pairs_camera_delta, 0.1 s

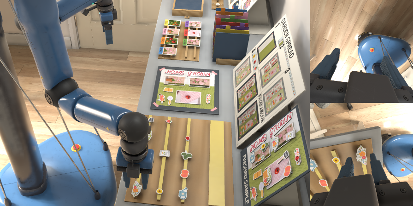R -52 225 1107, 0 74 67, -99 -8 9, 39. L -205 -296 1695, 0 74 67, 23 65 -72, 94. Base. Camera 953, 0 -74 -67

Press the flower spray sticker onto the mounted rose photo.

R: position x=+0 y=+3 z=+3 rotation rx=+0.0 ry=-0.1 rz=+0.0 | L: position x=+0 y=+0 z=+0 | base forward=+0 left=+0 turn_left=+0.0
